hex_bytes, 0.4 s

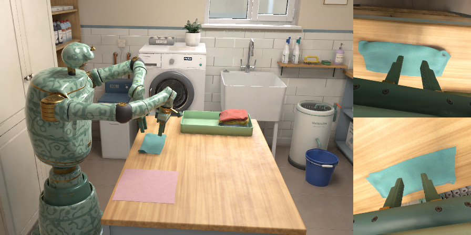R -72 700 1598, -16 99 4, -21 0 -98, 36. L -169 700 1641, 16 99 -4, 23 0 97, 36. Base. Camera 778, 0 36 93, 100 -1 0

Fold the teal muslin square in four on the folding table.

8147839917CC7E2717AB97F478099B7E97E7725AC1800800800
